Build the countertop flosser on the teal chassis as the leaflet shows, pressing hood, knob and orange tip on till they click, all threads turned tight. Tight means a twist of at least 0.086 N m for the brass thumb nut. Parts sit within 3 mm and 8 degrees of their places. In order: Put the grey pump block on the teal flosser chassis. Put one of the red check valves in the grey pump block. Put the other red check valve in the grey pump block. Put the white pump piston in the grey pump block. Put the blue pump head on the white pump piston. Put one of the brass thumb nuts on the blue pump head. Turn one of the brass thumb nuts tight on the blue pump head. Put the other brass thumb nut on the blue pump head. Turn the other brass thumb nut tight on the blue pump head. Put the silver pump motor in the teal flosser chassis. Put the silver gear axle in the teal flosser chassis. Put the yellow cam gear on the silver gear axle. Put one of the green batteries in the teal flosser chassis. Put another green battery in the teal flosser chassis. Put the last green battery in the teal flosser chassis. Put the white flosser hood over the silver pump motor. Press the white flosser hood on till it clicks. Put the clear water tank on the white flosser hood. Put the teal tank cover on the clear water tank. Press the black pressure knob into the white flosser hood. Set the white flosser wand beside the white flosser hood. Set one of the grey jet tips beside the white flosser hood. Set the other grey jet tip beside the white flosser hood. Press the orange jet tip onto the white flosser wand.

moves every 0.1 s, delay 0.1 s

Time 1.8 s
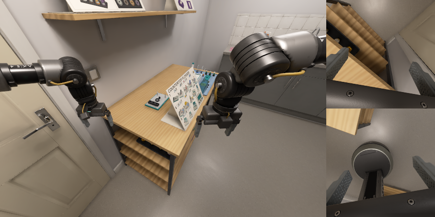C540 R543597325500600500600500504110e602512313 L416618356500600500400500495110e380531310 E497540

hold
E492501
E471503
E441507
E407511
E377514
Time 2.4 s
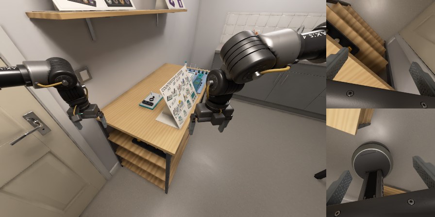C541 R535597329500600500599500513110e595512322 L405618348500600500401500486110e374530299 E492541

E355516
E344517
E344518
E354517
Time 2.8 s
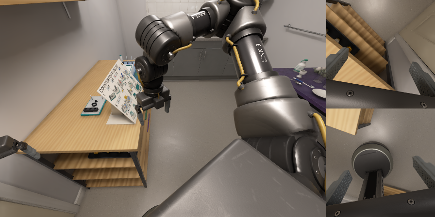C545 R480596335500600500578500563110e534511361 L358617285500600500422500437110e357529226 E461544

E374514
E405511
E441506
hold
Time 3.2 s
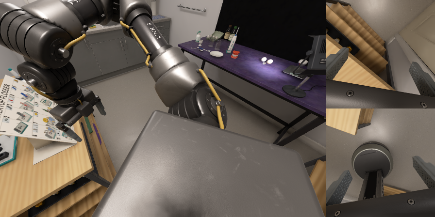C548 R428595312500600500533500595110e460510362 L352616204500600500468500405110e382528154 E429548

hold
hold
hold
hold
